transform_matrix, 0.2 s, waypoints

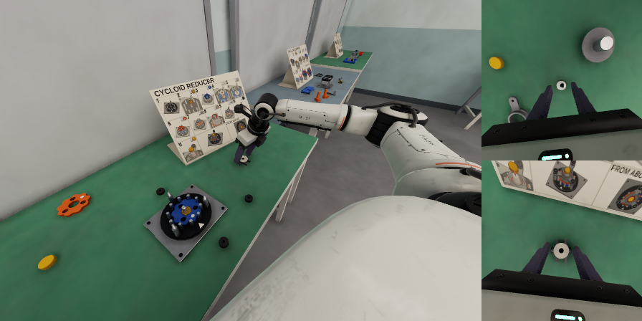R 544 -358 24, 34 7 -94, 18 -98 0, 61. L 357 334 39, 0 0 -100, -99 -11 0, 49. Base. Camera 137 -49 465, 60 -44 -67, -59 -81 0
right matrix: 0.922 0.184 0.340 0.544 0.171 -0.983 0.067 -0.358 0.347 -0.004 -0.938 0.024; gripper: 0.061
left matrix: 0.108 -0.994 0.001 0.357 -0.994 -0.108 -0.004 0.334 0.004 -0.001 -1.000 0.039; gripper: 0.049
base: 0.000 0.000 0.000

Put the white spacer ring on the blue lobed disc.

right matrix: 0.920 0.193 0.340 0.544 0.181 -0.981 0.066 -0.358 0.347 0.001 -0.938 0.025; gripper: 0.029
left matrix: 0.108 -0.994 0.001 0.357 -0.994 -0.108 -0.004 0.334 0.004 -0.001 -1.000 0.040
